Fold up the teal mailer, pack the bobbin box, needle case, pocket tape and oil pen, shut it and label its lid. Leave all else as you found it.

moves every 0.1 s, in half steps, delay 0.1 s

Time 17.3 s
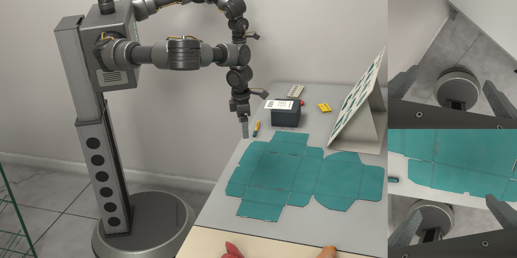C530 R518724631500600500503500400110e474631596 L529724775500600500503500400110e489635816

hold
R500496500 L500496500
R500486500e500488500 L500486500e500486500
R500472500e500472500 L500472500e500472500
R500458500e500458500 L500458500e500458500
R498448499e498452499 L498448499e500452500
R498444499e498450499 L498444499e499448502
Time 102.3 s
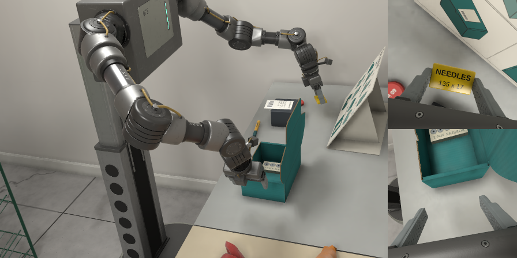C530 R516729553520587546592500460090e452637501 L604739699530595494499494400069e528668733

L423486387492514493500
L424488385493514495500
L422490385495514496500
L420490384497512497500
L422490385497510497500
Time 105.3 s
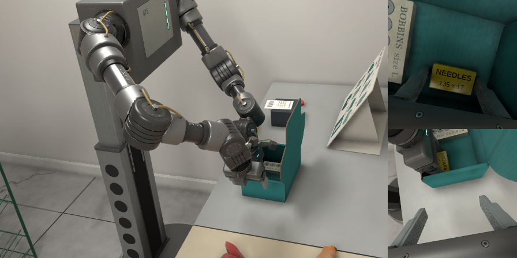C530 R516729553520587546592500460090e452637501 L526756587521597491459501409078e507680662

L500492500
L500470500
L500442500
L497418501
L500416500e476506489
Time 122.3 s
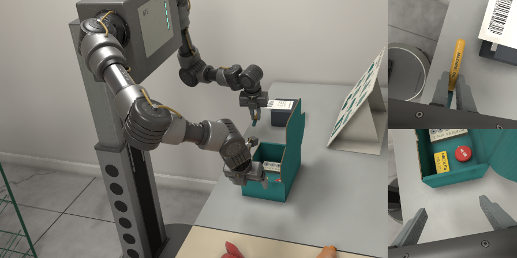C530 R516729553520587546592500460090e452637501 L534742680506598521596501471013e474699721

L497500484493514491500
L496498464484530481500
L496494437478550473500
L501488413477562470500
L504482393481570471500
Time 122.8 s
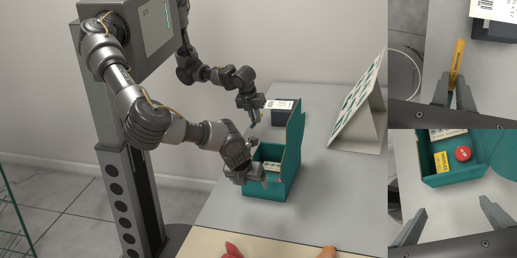C530 R516729553520587546592500460090e452637501 L534741672522597509586485452013e471698724

L509476379486574475500
L515472371493572480500
L514470366499570485500
L511470363505568487500
L511472365508564490500
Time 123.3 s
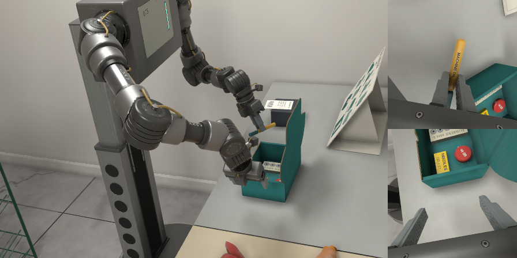C530 R516729553520587546592500460090e452637501 L536735643536592484541469414013e478698720

L510476367511562493500
L509480369516560497500
L507488368522562500500
L504500371525562501500
L501522385535564505500
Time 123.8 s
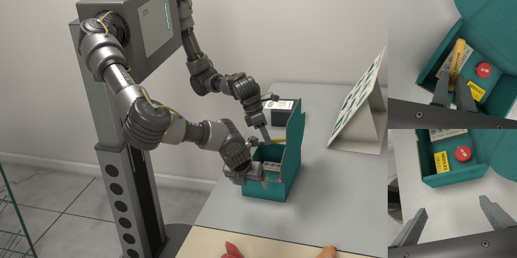C530 R516729553520587546592500460090e452637501 L539731611529593479491481402013e486698692

L499546408538560506500
L499568446528540504500
L499582480e540476479
L499582502502502501500
L500570506
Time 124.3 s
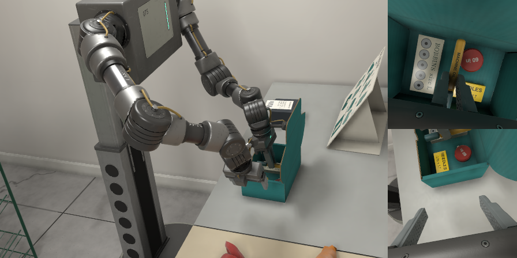C530 R516729553520586546592500460090e452637501 L539745595521597492459501409013e498689670

L500552504
L501534503
L500520500
L499514502500500500510
L499508502500500500508
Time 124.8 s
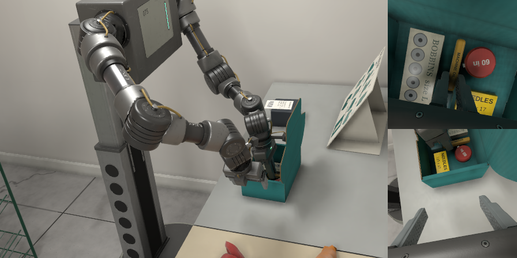C530 R516729553520587546592500460090e452637501 L539755595521597491460500409013e501687671

hold
hold
L500494500
L500474500
L500448500
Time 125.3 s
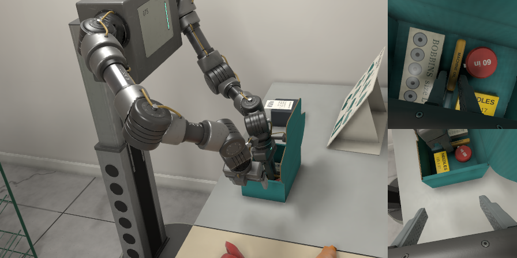C530 R516729553520587546592500460090e452637501 L539755595521597491459501409021e501687671

L500422500
L501410503496504499500
L518426513485520488500
L540450530474538479479
L556466555469548475500
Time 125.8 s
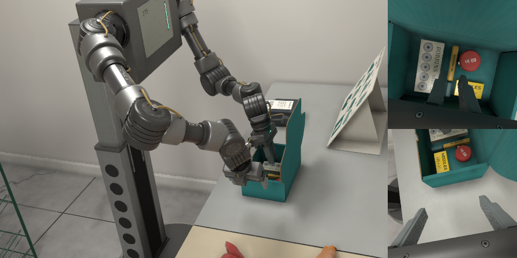C530 R515729553520586546592500460090e452637501 L541738596524596484453497412021e497690673

L563466575468552477500e504520608
L565466589472548479500
L565468593476546480500
L563470592477544481500
L568470592477542481500
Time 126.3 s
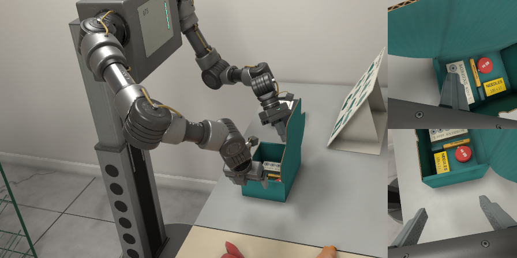C530 R516729553520587546592500460090e452637501 L555730615528583451421491439000e499694697

L574470586477540481500
L583468574476538478500
L583470551478534479500
L572476530482526480500
L545486511487514489500
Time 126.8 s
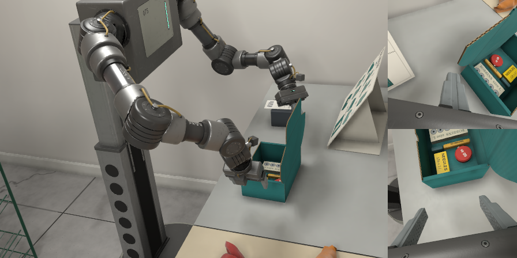C530 R516729553520587546592500460090e452637501 L574723633522568430405498468000e509688717

L518494503
hold
hold
hold
hold
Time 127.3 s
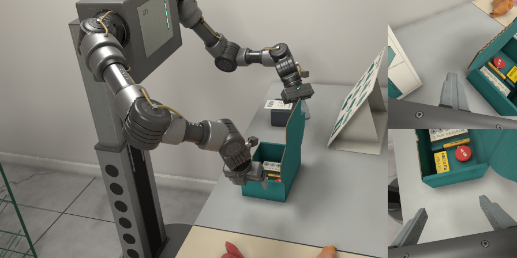C530 R515729553520587546592500460090e452637501 L578721633521564426404500472000e513685719

R514510531 L500500494
R528522562 L500500489
R536530586499502502500 L500502483
R535528582 L501502481
R522526553 L500502478
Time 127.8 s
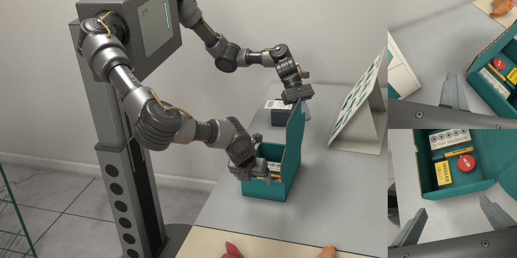C530 R520733565520587546591500459090e458641506 L578722631521564426404500472000e513685718

R509522523 L500500478
R499520502 L498500478
R498520499 L498500478501500498500
R500520500 L500500483
R498524499 L498500489
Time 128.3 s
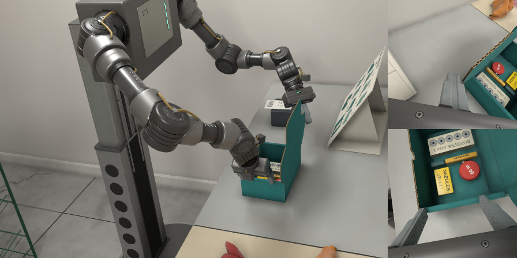C530 R523738569521587546591500459089e462645511 L577722626522564426404500472000e513686714

L488500498
L470502506502498501500
L453502510502496501500
L438502506500494500500
L432502493499494502500e437532508
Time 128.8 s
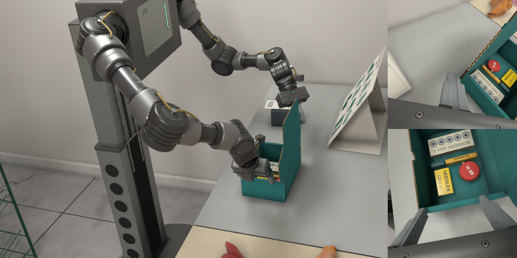C530 R523738569521586547591500459089e462646511 L571721627523565427405501470000e509688715

R498524499 L433502479499494502500
L441502463499494502500
L450502451500492500500
L464500442500484500500
L478500434500474500500
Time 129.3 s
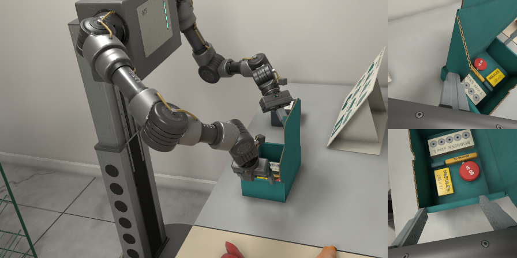C530 R523738569521586547591500459089e462646511 L556721621528564429407501464000e496694714

L492500431499468502500
L502502432499464502500
L516502440500464500500
L522504448500466500500
L528504459500472500500
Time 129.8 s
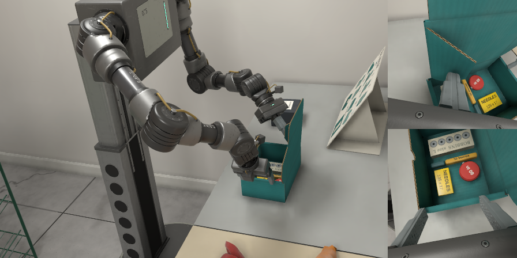C530 R523738569521586547591500459089e462646511 L556721607546564439419501441000e484699700

L532504467500478500500
L536504473500486500500
L536506477
L527506485
hold
